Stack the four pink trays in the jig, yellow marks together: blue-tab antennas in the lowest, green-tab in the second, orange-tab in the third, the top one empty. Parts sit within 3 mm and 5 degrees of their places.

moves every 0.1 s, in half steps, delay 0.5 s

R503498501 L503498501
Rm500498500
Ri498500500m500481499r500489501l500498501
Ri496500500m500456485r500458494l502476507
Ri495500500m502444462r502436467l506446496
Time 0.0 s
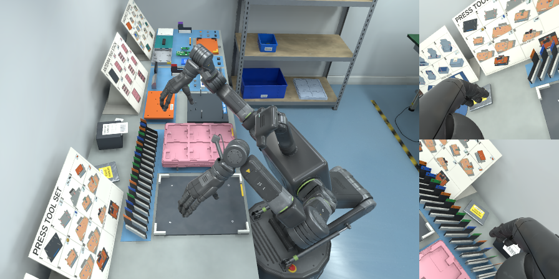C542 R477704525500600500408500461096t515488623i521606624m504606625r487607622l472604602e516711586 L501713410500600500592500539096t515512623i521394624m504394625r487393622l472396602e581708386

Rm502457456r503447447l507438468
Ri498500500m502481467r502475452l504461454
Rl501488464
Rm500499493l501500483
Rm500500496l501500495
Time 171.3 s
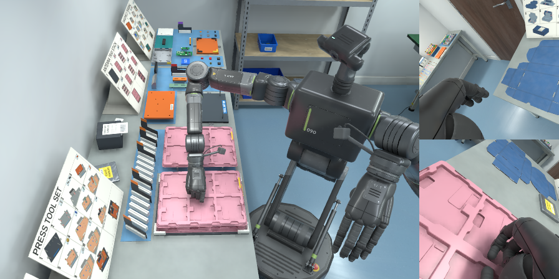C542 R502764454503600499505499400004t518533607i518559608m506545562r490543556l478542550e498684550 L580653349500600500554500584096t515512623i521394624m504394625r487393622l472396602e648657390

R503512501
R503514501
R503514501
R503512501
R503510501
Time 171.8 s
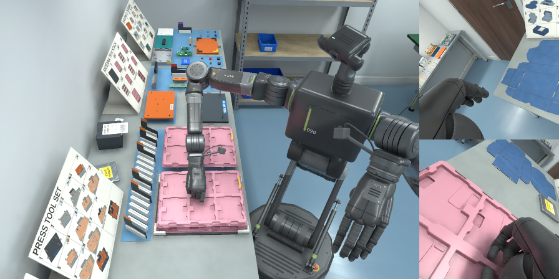C542 R502764454503600499505499400004t518533607i518559608m506545562r490543556l478542550e498684550 L580653349500600500554500584096t515512623i521394624m504394625r487393622l472396602e648657390

R502506499
R502502499
hold
hold
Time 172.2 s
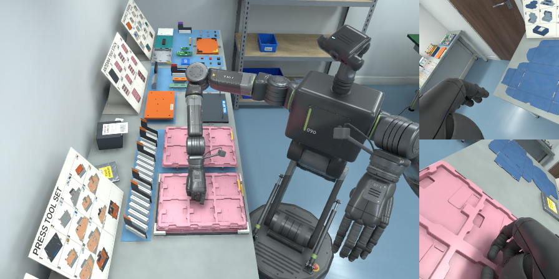C542 R502768454502600499505498400004t518533607i518559608m506545562r490543556l478542550e497685548 L579653349500600500554500584096t515512623i521394624m504394625r487393622l472396602e648657390

Rt500503498i501496498
Rt500500501i500499500
Rt500499500i500501500
Rt500498500i500502500
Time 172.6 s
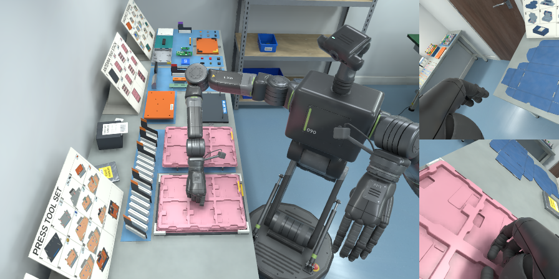C542 R502770454502600498505498400004t518533606i518559608m506545562r490543556l478542550e497685548 L580653349500600500554500584096t515512623i521394624m504394625r487393622l472396602e648657390

Rt500497500i500503500
Rt500496500i499503500
Rt500494500i499507500m500499504r500498504l500498503
Rt499494500i498507500m500499506r500499503l500499503
Ri499506500r500498507l501498506
Ri499504500m500500506r500500504l501499503
R503492501t500501500i500501500m500500507r500499507l501499506
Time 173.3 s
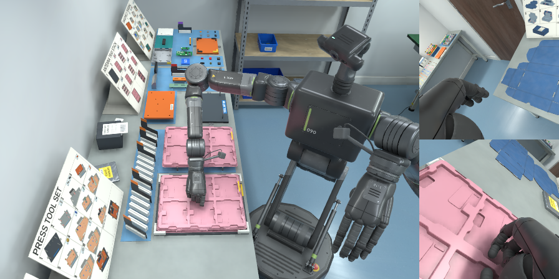C542 R502770454502600499505498400008t518530606i518561608m506545562r490543556l478542550e497685547 L579653349500600500554500584096t515512623i521394624m504394625r487393622l472396602e647657390

R503478501i500498499m500500505r500499504
R503458501t500504499i501495499m500500501r500499501l500500501
R503438501t500506498i501493498m500500497r500500497l500500497
R503436501t500501500i500500501m500500501r500500501l500500501
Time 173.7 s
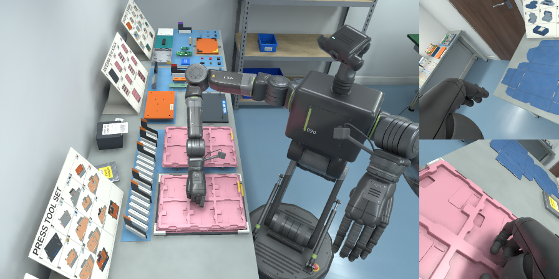C542 R502770454502600499505498400017t517524606i517568608m506544568r490541561l478540555e497685547 L580653349500600500554500584096t515512623i521394624m504394625r487393622l472396602e648657390

R503448501t500502500i500499500m500500501r500500501l500500501
R503468501t500498501i499503501m500500502r500500502
Rm500500501r500500501l500500501
hold
